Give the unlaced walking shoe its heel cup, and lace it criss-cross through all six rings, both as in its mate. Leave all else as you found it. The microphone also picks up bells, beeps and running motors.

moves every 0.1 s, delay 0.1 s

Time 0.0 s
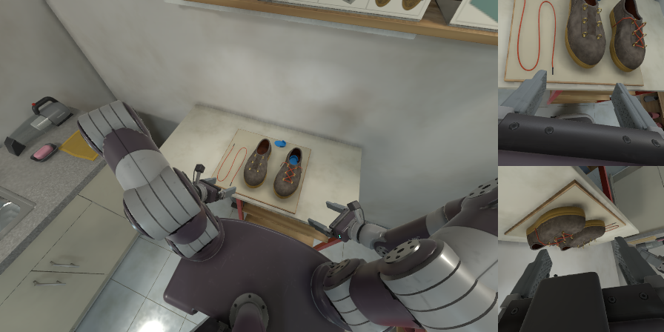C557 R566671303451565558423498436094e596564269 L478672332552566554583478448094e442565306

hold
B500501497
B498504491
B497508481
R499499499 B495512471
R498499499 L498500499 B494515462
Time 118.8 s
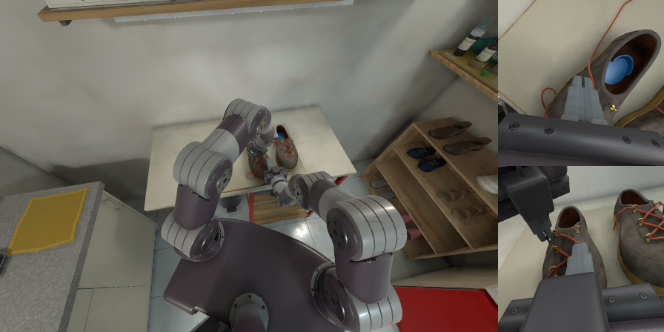C557 R525691374475524594597500526000e544611298 L504690384472592528571500571002e499582331

L495499503499501499500
R501502499 L495498503499501499500
L495498503499502499500
L494498503499502499500
L494497503499502500500
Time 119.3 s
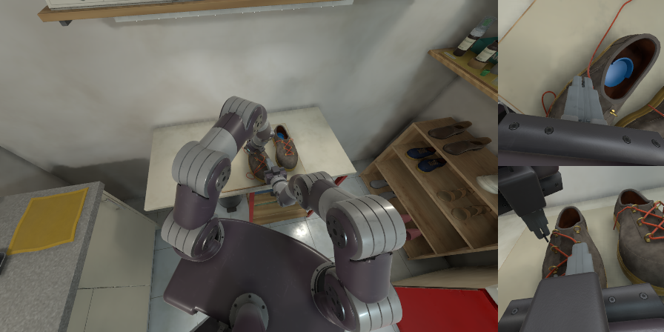C557 R524691374475524594597500526000e544611298 L502689386475593526572500569002e497581332

R500502498
L497498501500501500500
R500502497
hold
hold
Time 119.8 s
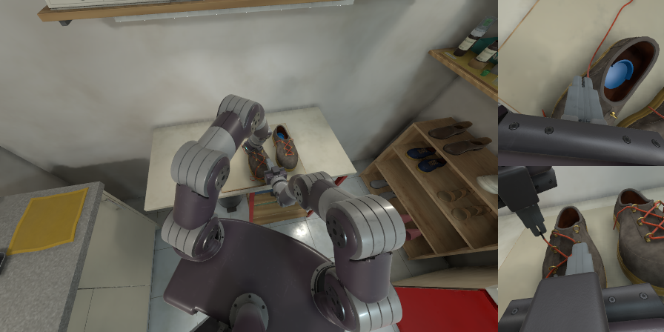C557 R525691374475524594597500525000e544611298 L501689386476594526574500568002e495581333

R500502498
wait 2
R500502498
R500501498
R500497498499499500500 L500497500499502499500
R499492498498499500540 L500494502497505498500
R493485498497499500540 L500490505495509496500
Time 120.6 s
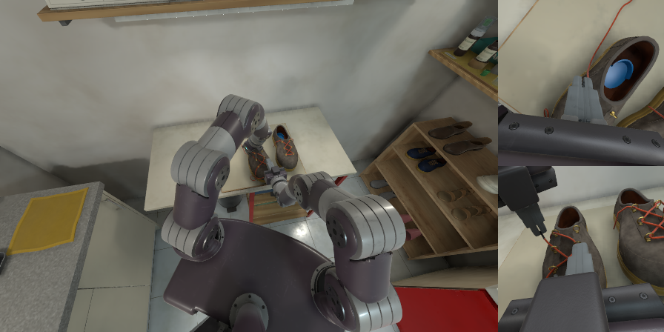C557 R525691374475525594597500526000e544611298 L501689386477594526574500567002e495580332

R485482500497498499540 L501489506494513495500
R479483502497499499500 L503490508493515495500
R476485504497500499500 L506493509492517496500
R475489508497500499500 L508494511492518496500
R477494512 L508495510493517496500
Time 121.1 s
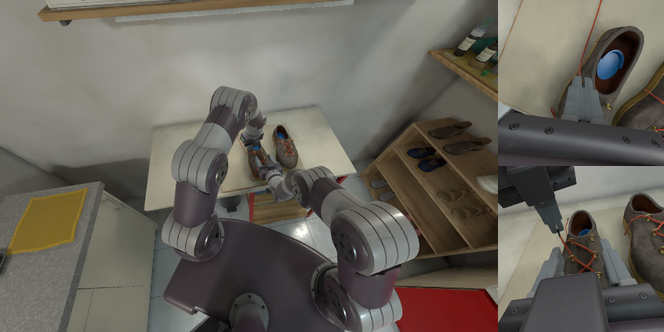C557 R517683375474530592596500527056e540602296 L503684391489598518588501548002e491577336

R482496518 L507496507495514497500
R488497521 L505497504496510498500
R492498521 L503498501498505499500
R495499519
R497498514
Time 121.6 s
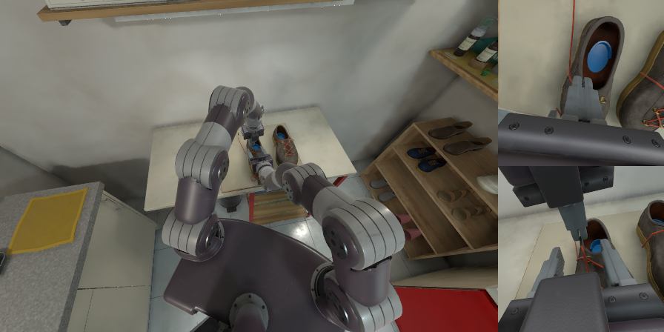C557 R508682384474532591596500527056e535604298 L506683394497599510596500528002e490579339

R498498508 L500499498500500500500
hold
hold
R501499499
hold
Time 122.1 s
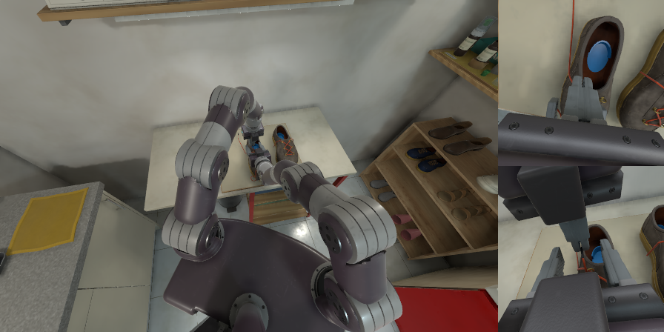C557 R506682389474532591596500527056e535605300 L506683394498599510596500528002e490579340

R501499499500500500460
R501499499501500501460
R500498499501499501460
hold
hold
R501499499501500500469
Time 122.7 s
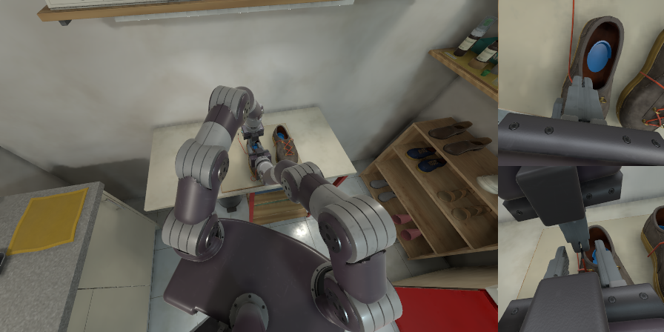C557 R506682389473531591596501528026e535606300 L506683394498599510596500528002e490579340

R501499499501500500484
hold
hold
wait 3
L500498499500500500524
hold
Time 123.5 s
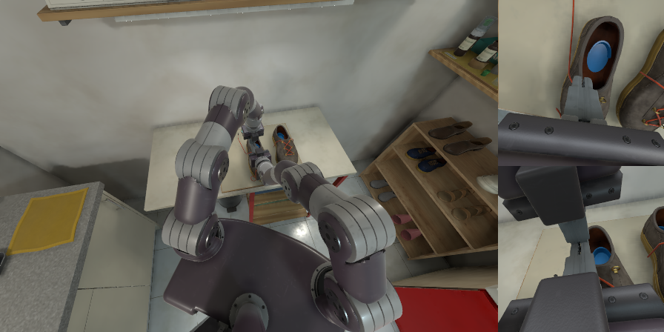C557 R506682389473530591596500528003e535606301 L506683394498599510596500528003e490579340

hold
L501499498
R502499498499500500500 L503500498
R507500496498501499500 L507500498499501500500
R514501494496501499500 L513500498498501500500
R520501491494501498500 L520501498497501500500
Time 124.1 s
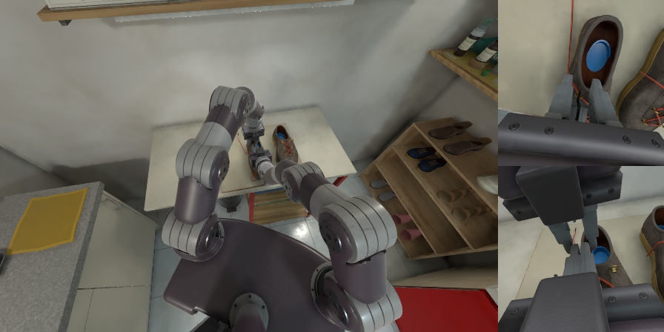C557 R508682389474532591596500528003e536605300 L507683394498600509596500528026e490580340

R524502490493501498500 L524502498497501499500
R525504490493501498500 L524504498497501499500
R520505492494501498500 L518506498497500499500
R513508495494500498500 L510508498
R506509497495500498500 L504509498
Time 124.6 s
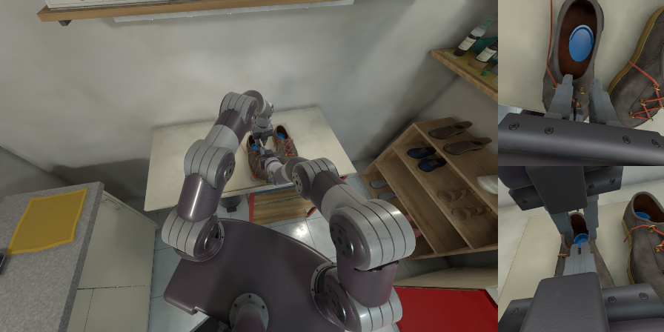C557 R518684385476543587596500526003e541599300 L517685394499600504596501526026e495586341

R502508498496500499500 L501507499
R500504499 L500504499
R500501499
hold
hold
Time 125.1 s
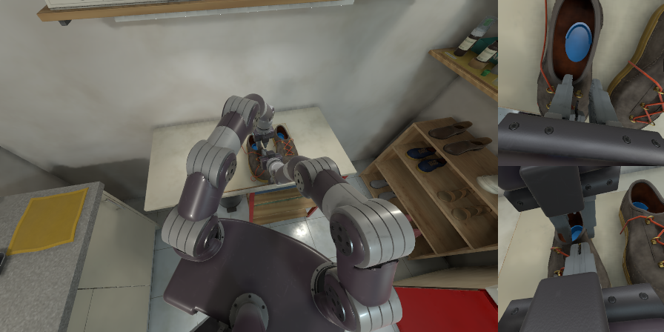C557 R520688384477548585596500526003e542600301 L518689394499600503596500527026e496588342

hold
hold
hold
L500499498
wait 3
R500500500 L500500499500500500485
R500501501500501500500 L500501499
R499501503 L500503499500501500500
R499501505502500500500 L500503499
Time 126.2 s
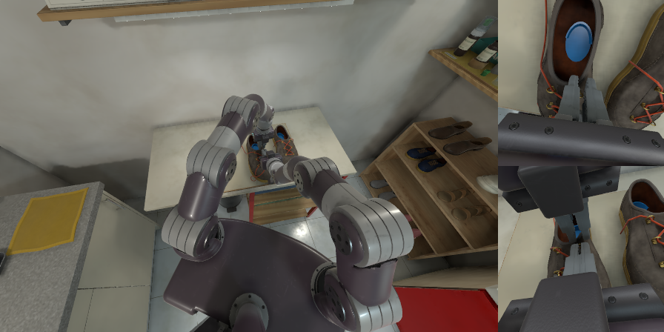C557 R520688385477548585597500526003e542600301 L518689394499600503596500527011e496589342

R498501506505500501500 L500503499
R498501506506500502500 L500502499
R498500506507500502500
R499499504507500502500
R500499501
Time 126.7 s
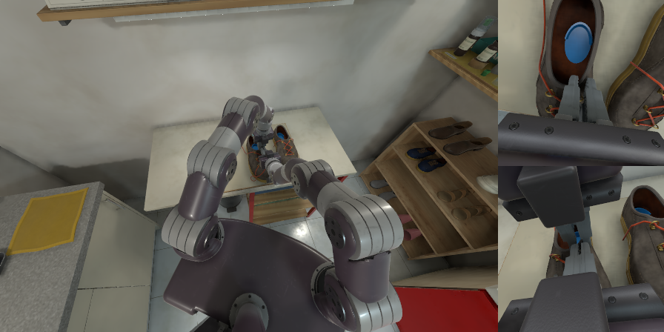C557 R519689389477541588597500526003e541606302 L518691394499600503597500526011e496590342

hold
hold
L500499498500500500489
hold
hold
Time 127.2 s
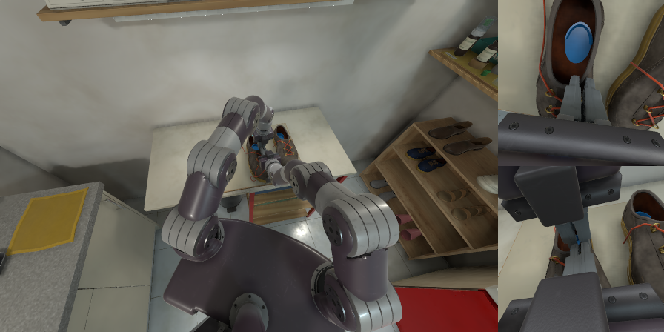C557 R519689389476538589597500526003e541607303 L518691394499600503597500526003e496590342

hold
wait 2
R501499499501500500510
R501499499501500500507
hold
L501499499
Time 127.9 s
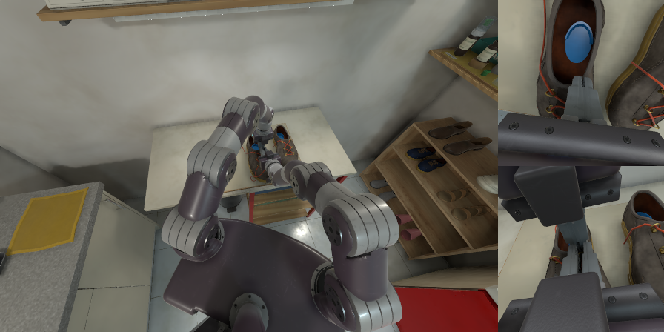C557 R519689389476537590597500526009e542608303 L518691394499600503597500526002e496590342

R501498497
R502497494
R503496490501501500500
R505495488502501500500
R507496488504500501500
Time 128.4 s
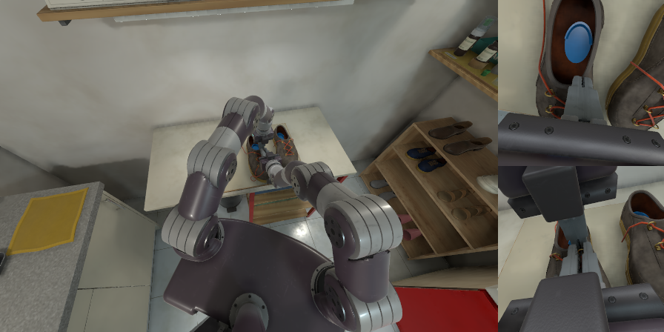C557 R520688387476537590597500525009e542607302 L518691394499600503597500526002e496590342

R508498490506500502500
R507500493505500501500
R504502496503500501500
R501502498502500501500
hold
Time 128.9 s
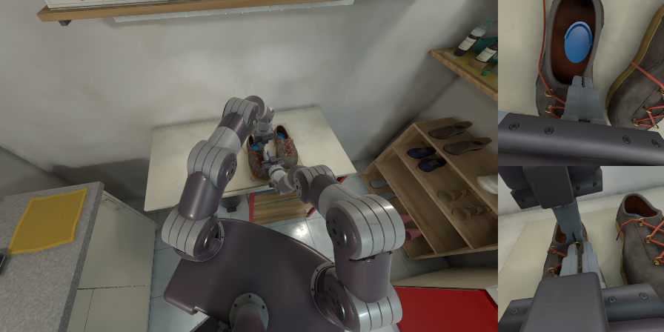C557 R523688383476530592597500525009e543608300 L518691394499600503597500526003e496590342

hold
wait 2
R501500499
R501501499
R500501499
R500502499
